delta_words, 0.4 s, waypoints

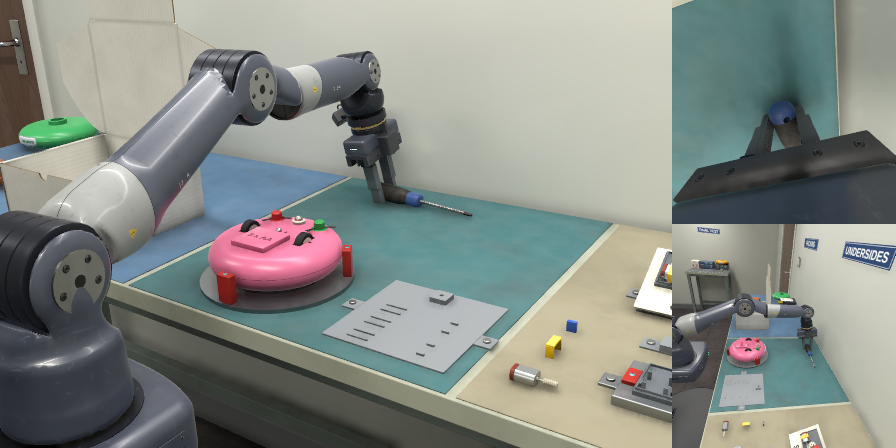R 68 447 1301, 20 98 5, 59 -16 80, 33. Base. Camera 464, -2 36 93, 100 5 0

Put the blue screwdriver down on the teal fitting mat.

R up 14 near 1 tipaway 2 tipleft 2 close 33 B500500500
